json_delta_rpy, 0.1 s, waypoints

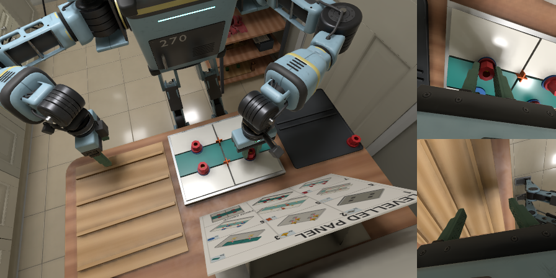R 400 -346 106, 1 1 -100, -100 0 -1, 81. L 526 68 51, 1 0 -100, 4 -100 0, 28. Base. Camera 811 -108 701, -50 9 -86, 30 95 -7

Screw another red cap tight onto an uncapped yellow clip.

{"right": {"position": {"x": 0.2, "y": 0.3, "z": -0.7}, "rotation": {"roll": 0.0, "pitch": -0.4, "yaw": 0.0}}, "left": {"position": {"x": 0.3, "y": 0.3, "z": -0.1}, "rotation": {"roll": -0.3, "pitch": 0.0, "yaw": -13.3}, "grip": 0.00}, "base": {"forward": 0.2, "left": 0.6, "turn_left": 0.0}}
